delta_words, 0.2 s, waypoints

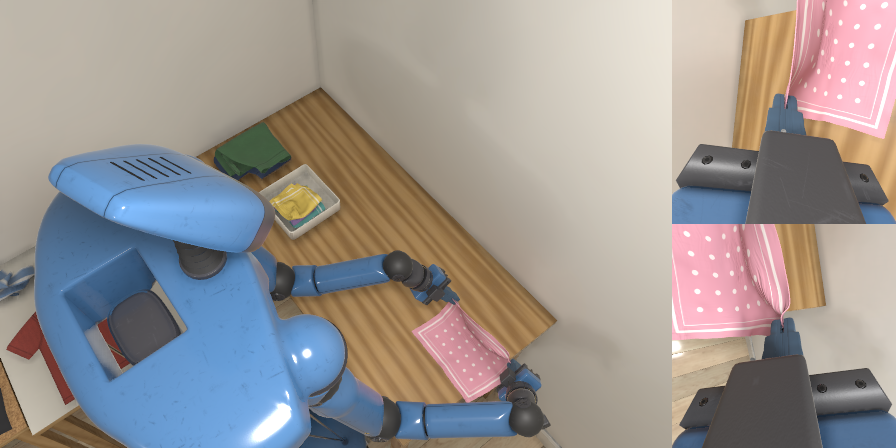R 384 1433 442, 16 68 72, 64 -62 45, 2. L 249 1432 634, 69 72 -8, -66 59 -46, 2. Base. Camera 2378, -4 85 52, 100 5 0

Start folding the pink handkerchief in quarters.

R left 1 down 3 open 3 L left 1 down 3 away 1 close 2 B500500500
